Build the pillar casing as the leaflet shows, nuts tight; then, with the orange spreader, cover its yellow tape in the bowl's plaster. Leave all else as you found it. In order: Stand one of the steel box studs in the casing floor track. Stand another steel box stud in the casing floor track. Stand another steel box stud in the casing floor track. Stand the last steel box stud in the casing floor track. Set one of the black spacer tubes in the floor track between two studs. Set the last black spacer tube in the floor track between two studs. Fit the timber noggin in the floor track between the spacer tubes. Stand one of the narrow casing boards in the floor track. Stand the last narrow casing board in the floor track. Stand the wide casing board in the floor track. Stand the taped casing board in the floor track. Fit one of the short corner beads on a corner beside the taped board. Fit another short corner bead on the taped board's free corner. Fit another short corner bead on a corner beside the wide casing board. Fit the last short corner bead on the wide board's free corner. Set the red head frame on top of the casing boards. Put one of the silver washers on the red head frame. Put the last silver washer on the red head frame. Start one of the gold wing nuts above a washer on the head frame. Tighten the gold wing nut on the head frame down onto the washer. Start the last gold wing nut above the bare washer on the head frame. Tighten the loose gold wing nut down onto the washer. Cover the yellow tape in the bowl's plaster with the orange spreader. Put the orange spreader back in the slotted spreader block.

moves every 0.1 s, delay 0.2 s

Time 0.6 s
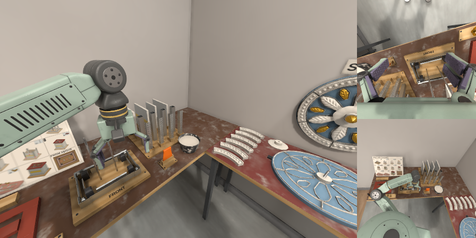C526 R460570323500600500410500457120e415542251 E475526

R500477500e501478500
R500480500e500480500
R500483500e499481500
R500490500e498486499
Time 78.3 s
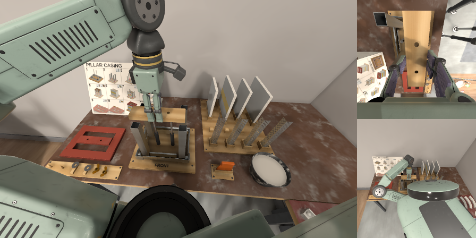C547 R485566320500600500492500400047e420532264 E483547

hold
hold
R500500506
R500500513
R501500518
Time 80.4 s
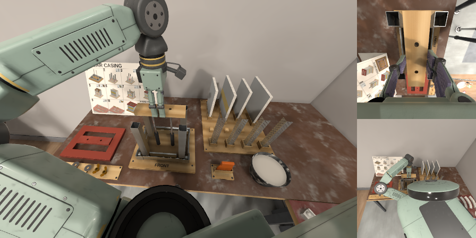C547 R485571330500600500492500400047e421534271 E483547

R500539499
R500534499500500500500e495511500
R500526500e497507500
R500521500
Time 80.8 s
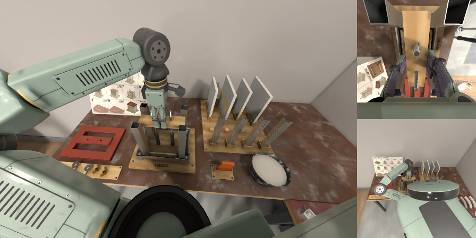C547 R486586329500600500492500400047e418539272 E483547

R500514500
R500508500
R500503500
hold
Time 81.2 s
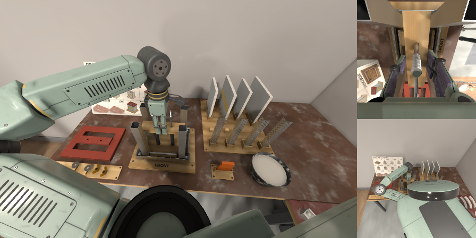C547 R485595330500600500492500400047e417542272 E483547

hold
hold
R500500500500500500510
R500500500500500500508
hold
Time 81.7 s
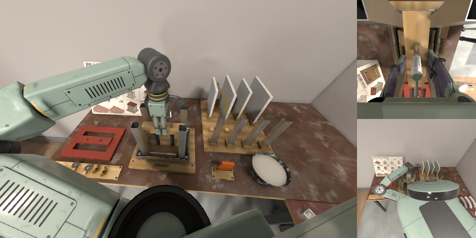C547 R485595329500600500492500400047e417543272 E483547

hold
R500495500
R500487500
R500474500
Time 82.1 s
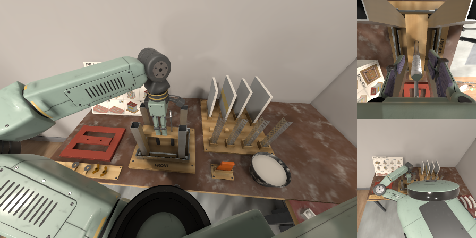C547 R485595329500600500492500400055e417543272 E483547

R500458500
R500448500
R500445500
R502455502499499500479
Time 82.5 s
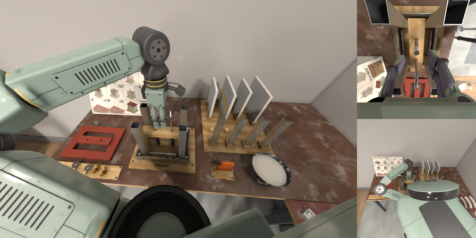C547 R485584329500600500492500400055e418539271 E483547

R506469506499496500500
R514484514500490500500e512492520
R523496522500483501500e514500535
R533505531500477500500e521502545
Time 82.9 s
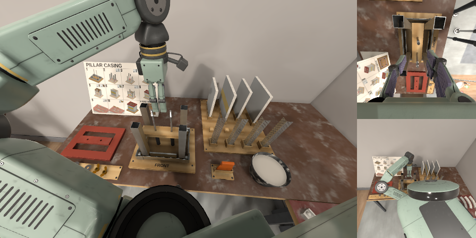C547 R487564331500600500497500400046e423531272 E483547

R540508538500472500500e527503550
R543509541501470500500e532506552
R544509542501469500500e536507549
R546510543501468500500e540506546
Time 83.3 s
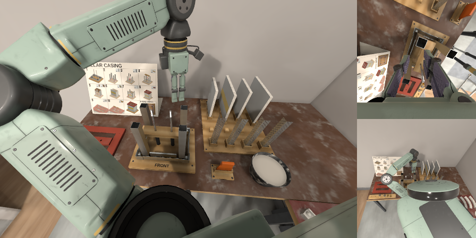C547 R502565345500600499532499405034e432531290 E483547

R545509542501469500500e542502538
R544509541502469500500e544507537
R544509541502469500500e547508533
R544510542501469500500e550504528
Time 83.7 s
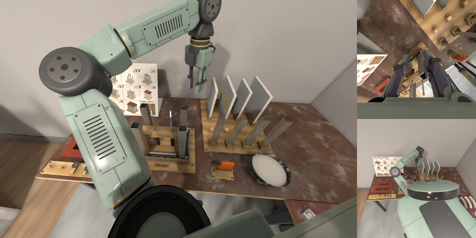C547 R521569363500600498571499430034e449533310 E483547

R543509542501469500500e553502523
R539507537502472500500
R533507531502477500500
R524505524502483500500
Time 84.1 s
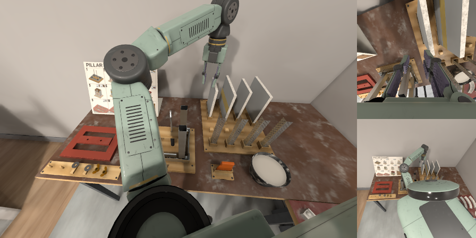C547 R538573378500600498593500463034e472536323 E483547

R515504516502489500500
R508502509501493499500
R503501504
hold
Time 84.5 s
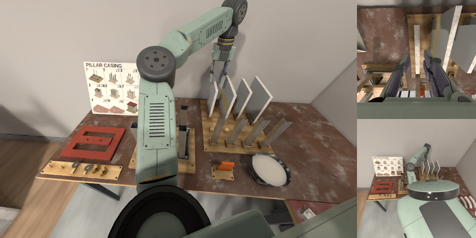C547 R549575389499600499600500490034e488538327 E483547

hold
hold
R500507500
R500516500
R500523501
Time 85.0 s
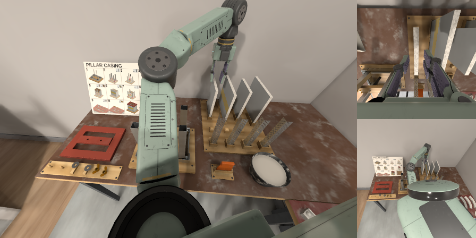C547 R550575389500600499600500492034e489538327 E483547

R500525500
R500520500
R499512500501500500500
R500505500
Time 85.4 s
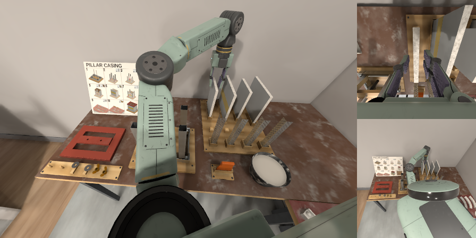C547 R550584389500600500600500492034e486541329 E483547

hold
hold
R500500500500500500474
hold
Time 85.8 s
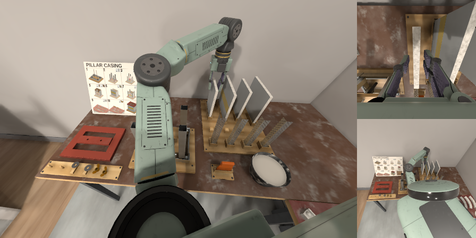C547 R549587390500600500600500492034e484542329 E483547

hold
hold
hold
hold
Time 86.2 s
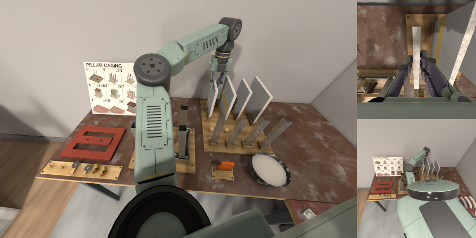C547 R549587390500600500600500492018e484542329 E483547

hold
R500500500500500500496
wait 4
R500492500
R500481500
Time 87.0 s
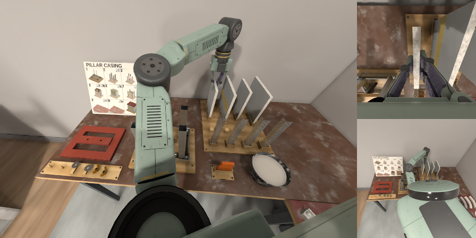C547 R549587390500600500600500492012e484542329 E483547

R500468499
R498461499
R490468499500501500500
R480481497500503500500
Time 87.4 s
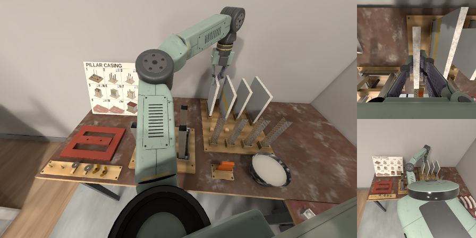C547 R549578389500600500600500492012e486540328 E483547

R465492495500504500500
R453496493500506500500
R447499491499507500500
R447500491499507501500
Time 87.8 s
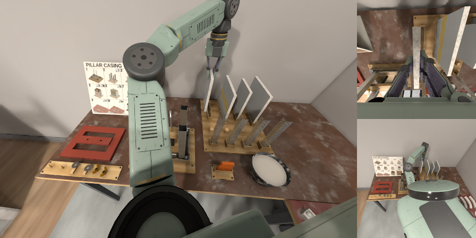C547 R538570388500600501599500487012e481535325 E483547

R446500491499508501500
R446499490500508500500
R446499489500508500500
R446499488499509500500
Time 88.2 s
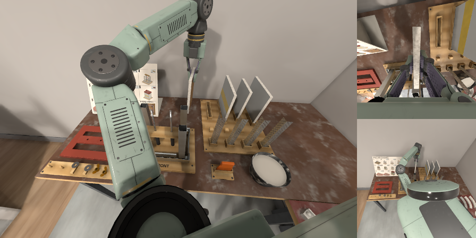C547 R518571385500600500597500477012e462535318 E483547

R447499488499509500500
R448499487499508500500
R447499484500508501500
R449499482500507501500
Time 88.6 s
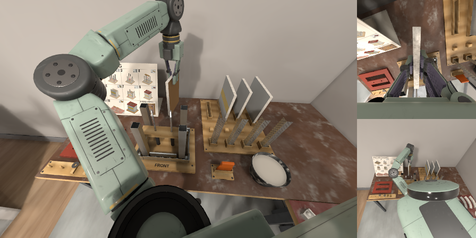C547 R492570379500600501593500463012e446536309 E483547

R451499479499504500500
R452499475
R456499468500497500500
R462499463500493500500
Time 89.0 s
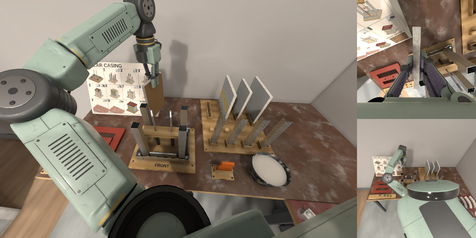C547 R470570371500600500590500456012e432538297 E483547

R470499456499489500500
R478499452499485500500
R487499449499483500500
R494499450499483500500
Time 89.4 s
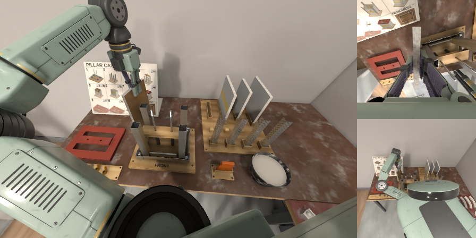C547 R455570354500600501594500467012e421539279 E483547

R502502459499486500500
R508504471499490500500
R513508483499494500500
R515511493
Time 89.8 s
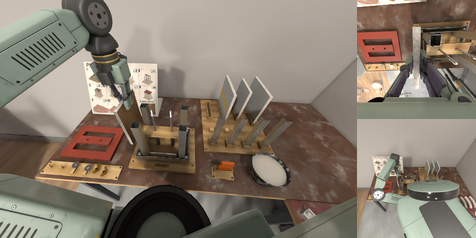C547 R453571335500600501599500488012e416538259 E483547

R513509498
R509506500
R504502500
hold
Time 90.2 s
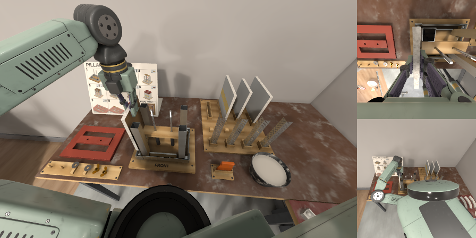C547 R459575332500600500600500492012e416538256 E483547

hold
R500500500
R501503500
R501505500
R501505500
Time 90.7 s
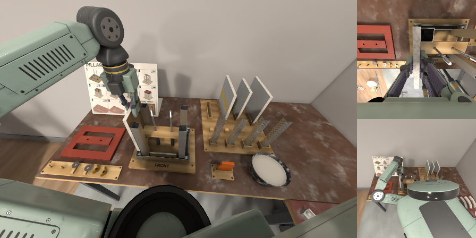C547 R459576332500600500600500492012e416538256 E483547

R500505500
R500505500
R500505500
R500505500
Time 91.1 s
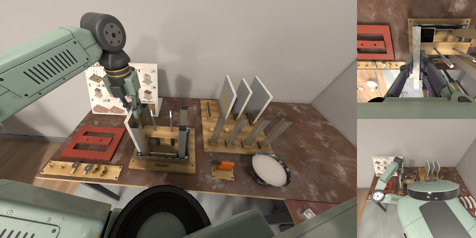C547 R460578332500600500600500492012e415539256 E483547

R500505499
R500505499
R500505500
R500505500
